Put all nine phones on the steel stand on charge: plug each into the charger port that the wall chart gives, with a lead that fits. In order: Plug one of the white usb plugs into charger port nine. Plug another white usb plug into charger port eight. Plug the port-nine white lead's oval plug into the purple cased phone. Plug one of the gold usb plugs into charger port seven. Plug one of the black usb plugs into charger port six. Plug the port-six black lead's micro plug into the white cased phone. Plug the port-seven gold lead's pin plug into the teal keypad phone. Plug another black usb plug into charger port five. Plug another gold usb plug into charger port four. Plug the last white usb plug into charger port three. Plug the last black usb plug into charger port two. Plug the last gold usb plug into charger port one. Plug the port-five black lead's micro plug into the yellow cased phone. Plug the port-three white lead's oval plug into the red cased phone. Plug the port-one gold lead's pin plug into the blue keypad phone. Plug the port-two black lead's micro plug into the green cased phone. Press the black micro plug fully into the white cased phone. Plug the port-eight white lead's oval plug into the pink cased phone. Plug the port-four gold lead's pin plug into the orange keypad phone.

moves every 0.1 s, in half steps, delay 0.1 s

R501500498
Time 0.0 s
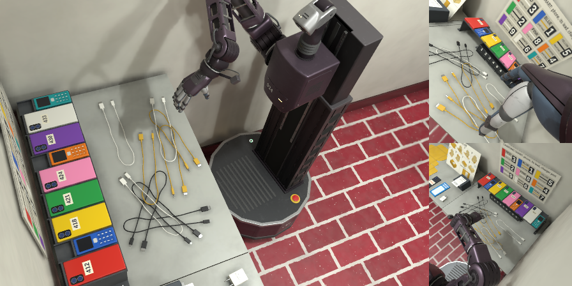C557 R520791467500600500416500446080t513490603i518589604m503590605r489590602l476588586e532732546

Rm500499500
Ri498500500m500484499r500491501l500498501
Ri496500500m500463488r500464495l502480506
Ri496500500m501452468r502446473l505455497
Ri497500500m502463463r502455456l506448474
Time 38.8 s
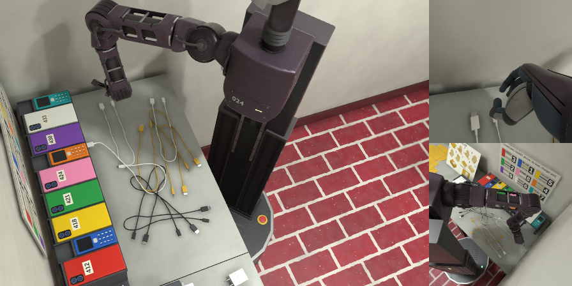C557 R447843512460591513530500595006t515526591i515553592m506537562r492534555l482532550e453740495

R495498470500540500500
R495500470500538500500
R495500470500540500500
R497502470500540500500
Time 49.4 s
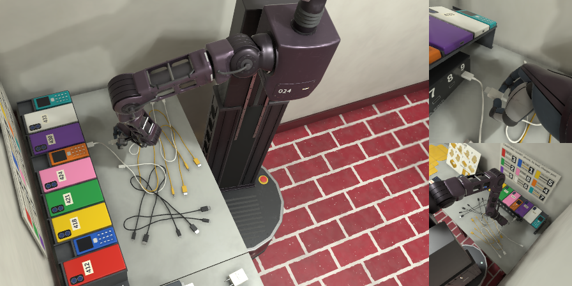C557 R458848461462591484461500592006t515526590i515550592m506538553r492536547l482535543e474746436

R453534478504494500500
R453526478
R460514481502496501500t501506498i501493497
R471506486t501508497i501492496
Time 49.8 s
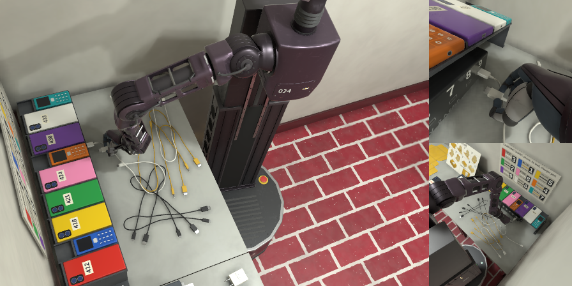C557 R449855457462591484458498591006t515526590i515550592m506538553r492536547l482535543e477751435

R481502490t501504499i501496498
R491498496500500500500
hold
hold
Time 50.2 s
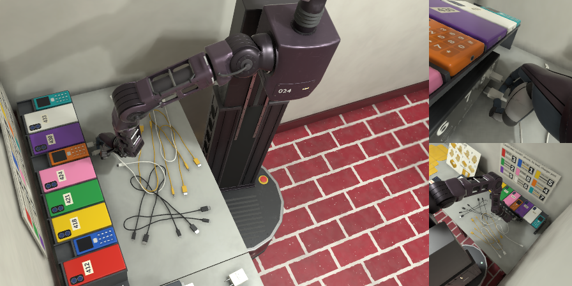C557 R444856455463591484457498590006t515525590i515550592m506538553r492536547l482535543e477752435

hold
R498498499503502497500
R496498498506506496500
R495498496
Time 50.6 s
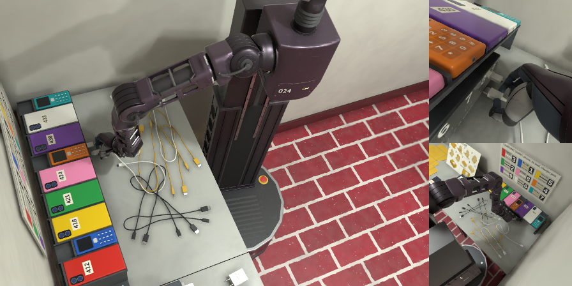C557 R444856455464592486457497590006t516525590i515550592m506538553r492536547l482535543e477752435

R495500496
R495500496
R495498496
R493498495500502500500t501506497i501495497
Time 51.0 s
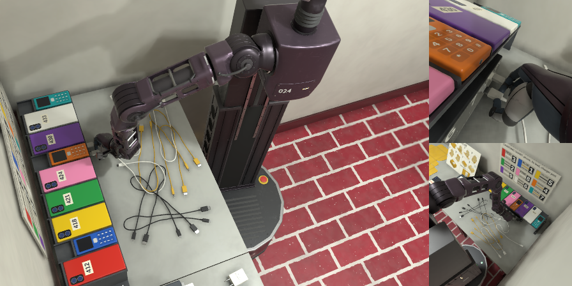C557 R443856455464593488459496591006t516525590i515550592m506538553r492536547l482535543e477752435

R492500494500504500500t501507497i501494497
R493500497t501508497i501493497
Rt501509496i501492496
Rt501510496i502491495
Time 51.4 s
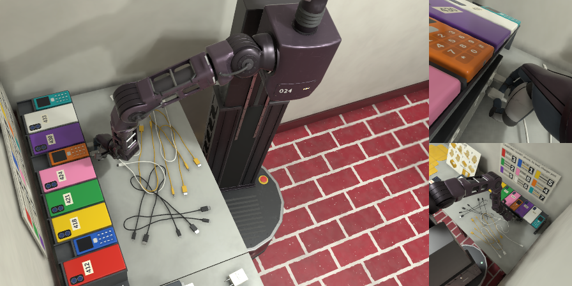C557 R442856454464593489461496592006t515525590i515550592m506538553r492536547l482535543e477752434

hold
hold
R499498502500496500500
R505498504500494500500
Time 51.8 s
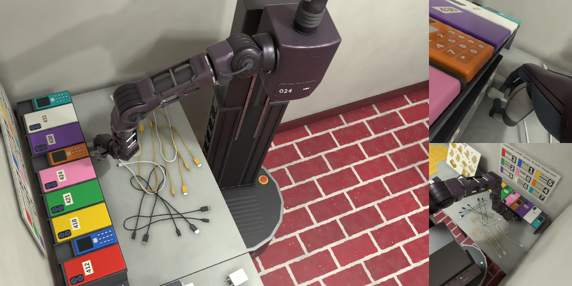C557 R442856454464593489461496592006t515525590i515550592m506538553r492536547l482535543e477752434

R504500506500488500500
R504500506500486500500
R499498502500490500500
R494498498
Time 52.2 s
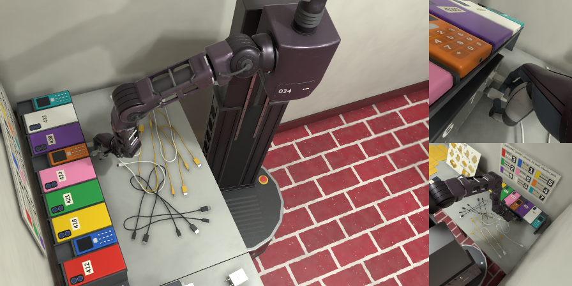C557 R443856455465593486454496589006t516525590i516549592m506538553r492536547l482535543e477752435

R491498496500500500500
R491500496500502500500
hold
R493500497
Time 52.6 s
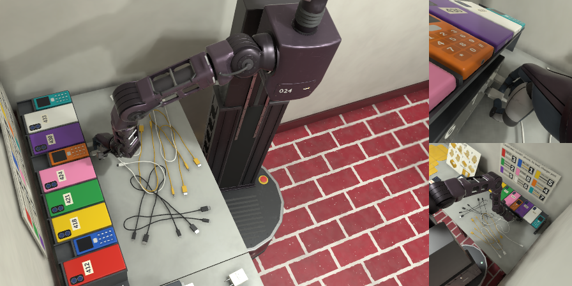C557 R442856455465593486455496589006t515525590i516550592m506538553r492536547l482535543e477752435

hold
hold
R493500495500502500500t503516492i502486492
R492500494500504500500t503519489i503484489
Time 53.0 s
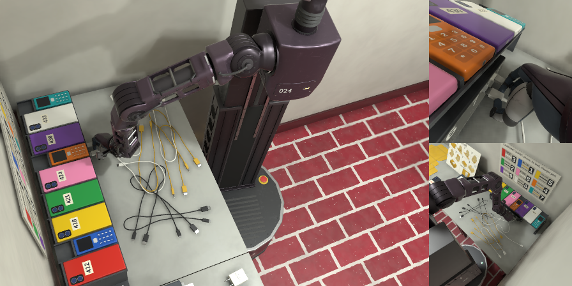C557 R442856455465593486455496589005t515525590i516550592m506538553r492536547l482535543e477752435

R491500492499504502500t504520489i503482489
R489500491499504502500i503482488
hold
R491500492500502500500
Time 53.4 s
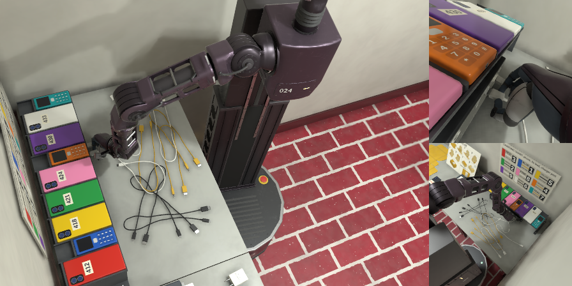C557 R441856454465593488458496590005t513526590i515550592m506538553r492536547l482535543e477752435

hold
hold
hold
R498500495t503510496i502490495
R503498497t499500500i500499500
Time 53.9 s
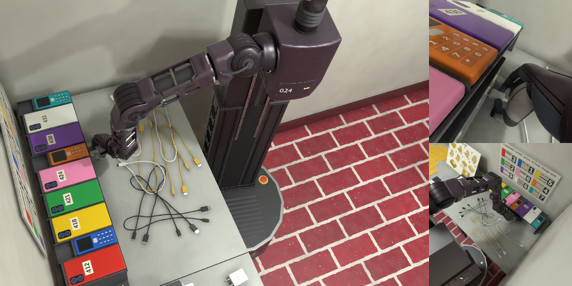C557 R441856454465593488458496591005t514526590i515550592m506538553r492536547l482535543e477752435

R505498498t500498500i500502500
Rt499495500i499504500
R503498497i500504500
R505498498t500498500
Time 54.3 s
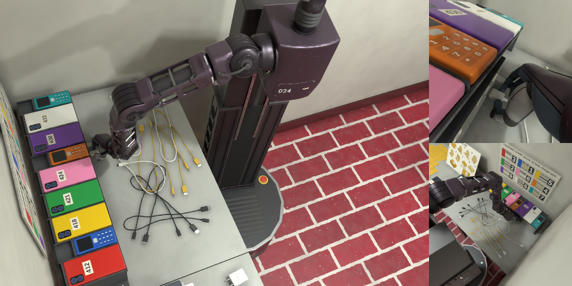C557 R441856454465593488458496591008t514524590i515552592m506538553r492536547l482535543e477752434

R512502503497502501500i500502500
R517504507495502502500
R517506512492502503500
R512506512491504505500i499501500m500500501r500500501l500500501
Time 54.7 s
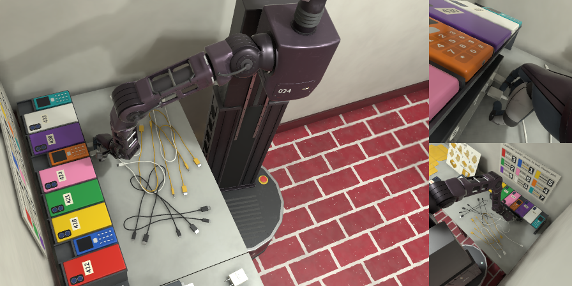C557 R443856454464592486459497591012t513522590i515555592m506538553r492536547l482535543e477752435

R510502507494504504500m500499504l501498502
R506500502t501501500i500501499m500500505
Rm500500505r500497503l500499502
Rm500500505r500498505l500500502
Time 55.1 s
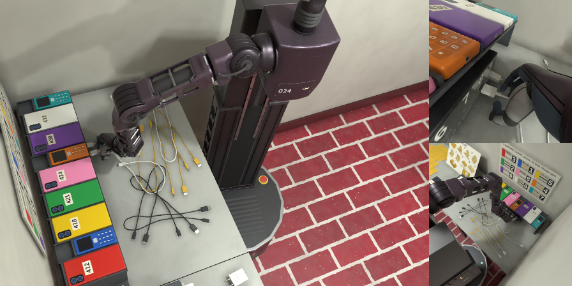C557 R445857456461591483461500592012t514522590i514556592m506537556r492536548l482534544e477753435

Rr500500504l500500504
Rm500499503r500500503
Rr500500502l501499503
Rr500500502l500500501
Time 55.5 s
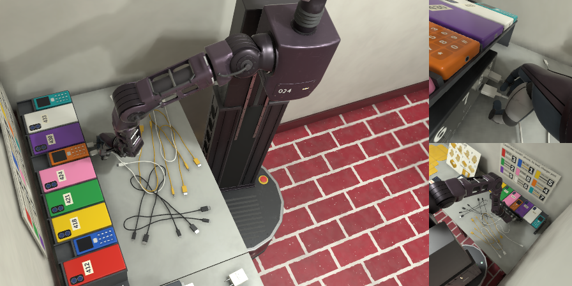C557 R444857456461591483461500592011t514523590i515556591m506537561r492534553l482533548e477753435

Rr500500502l500500501
Rl500500501
Ri500501501m500500501
Rt500505500i500496501
hold
Ri500495500
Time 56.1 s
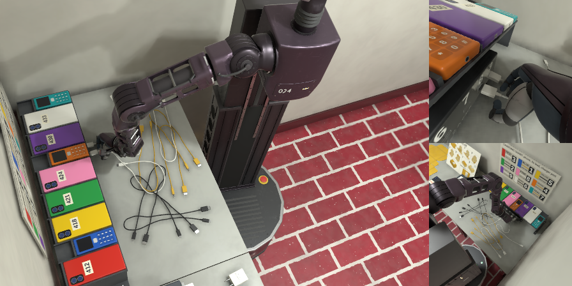C557 R444857456461591483461500592008t514525590i514555592m506536562r492534555l482533550e477753435

Ri501494499
Ri501494499
Rt500501500i501495500
Rt500496500i500495500
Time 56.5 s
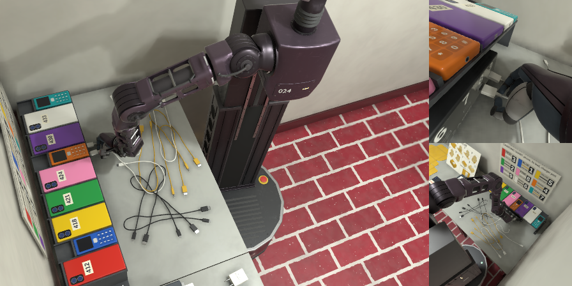C557 R444857456461591483461500592001t514528590i516548591m506536563r492534555l482533550e477753435

Ri500495500
Rt500501499i500499499
Rt501506498i501498497m500500498r500500499l500500499
Rt501510497i501496496m500500497r500500497l501500498
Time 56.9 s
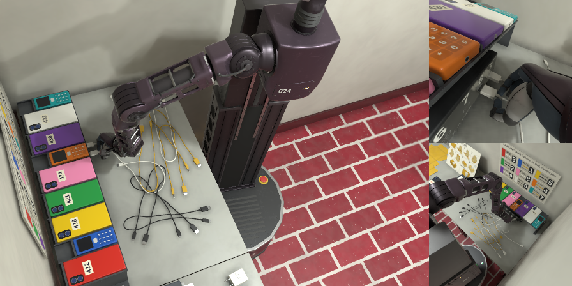C557 R444857456461591483461500592001t514526590i516544591m506536563r492534555l482533550e477753435

Rt501509497i501494497
Ri501494497m500500497l501500498
R499496497m500500497r500500498l501500498
R494496493499498502500t501507497i502493497r500500498
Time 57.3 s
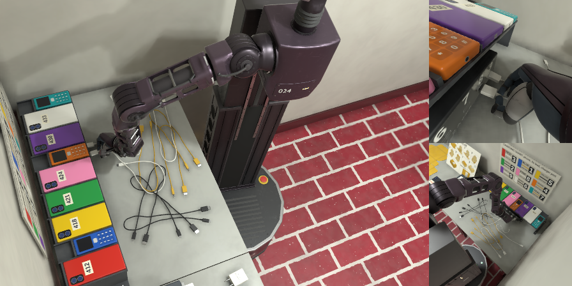C557 R444857456461591483461500592000t515531589i516544590m506536559r492534553l483533548e477753435

R491494492m500500497r500500498l500500498
R489494491r500500498l500500498
R485496489m500500497r500500498
R483498488
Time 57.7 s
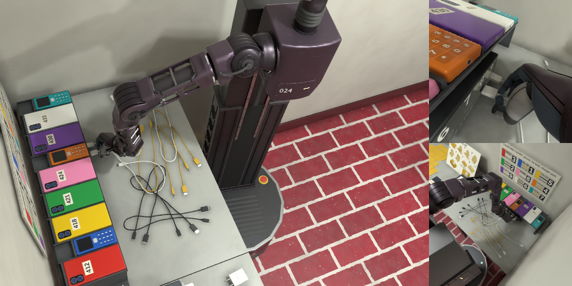C557 R444856456461591483460500592000t514531589i516544591m506537556r492533550l483533545e477752435

R481498488m500500498r500501498l500501498
hold
R486498492
R486496492m500501499r499501499l500501499
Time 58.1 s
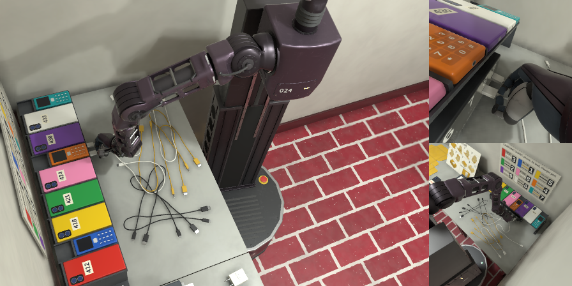C557 R443856455461591483460500592000t514531589i516544591m506537553r492534548l482534544e477752435

hold
hold
R493498495i501494497m500500501
R501498498t501502499i500500499m500499504r500500502l501499503
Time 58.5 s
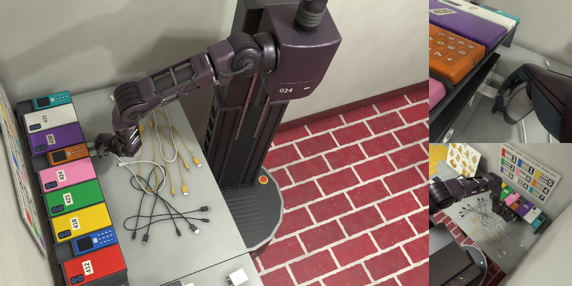C557 R443856455461591483460501592000t514531589i516544591m506537553r491535548l482534543e477752435

R503498499t501497501i499507501m499500505r500499505l501499506
Rt501495501i499509501m499499508
Rt501494501i499508501
R502496501t500495501i499507500m500500504r500500502
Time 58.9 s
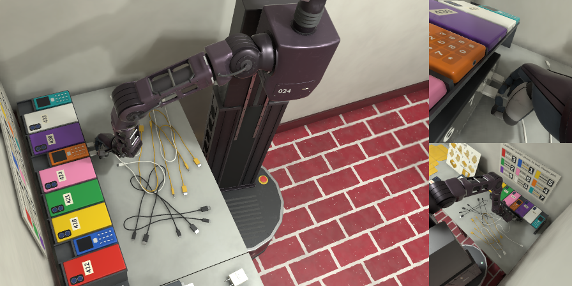C557 R443856455461590483460500592002t514528590i515550591m505536559r491534552l483533548e477752435

R506496502i499503500l500500501
R511492505t500499500i500499500r500500502l500500501
R521486507t500501500i500498500
R528480510
